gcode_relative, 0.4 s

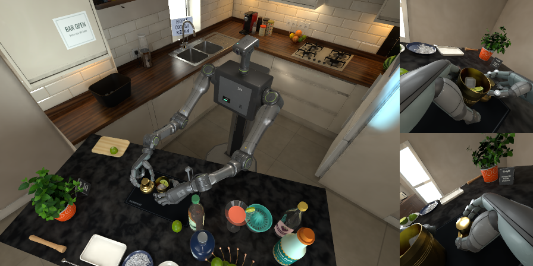R 938 -34 66, 31 76 -57, 93 -38 0, 64, tips 18 15 148, 28 96 149, 7 96 149, -12 48 79, -26 46 71. L 897 80 74, 4 -82 -57, -100 -5 0, 98, tips 18 2 148, 25 -114 149, 5 -114 149, -15 -114 145, -33 -114 127. Camera 1159 586 1097, -51 -45 -73, -66 75 -1

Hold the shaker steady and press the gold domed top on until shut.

T1 G91 G1 X1.1 Y-0.9 Z-1.7 A0.0 B0.0 C0.0 S48.6
T1 M100 (thumb) 0.1 5.8 0.0
T1 M100 (index) 0.3 -7.0 0.0
T1 M100 (middle) 0.0 -7.1 0.0
T2 G91 G1 X0.2 Y0.4 Z-0.4 A0.0 B0.0 C0.0 S82.5
T2 M100 (thumb) 0.1 -7.4 0.1
T2 M100 (index) -0.1 5.9 0.0
T2 M100 (middle) 0.1 7.1 0.0
T2 M100 (ring) 0.1 7.1 0.0
T2 M100 (little) 0.2 6.9 1.8
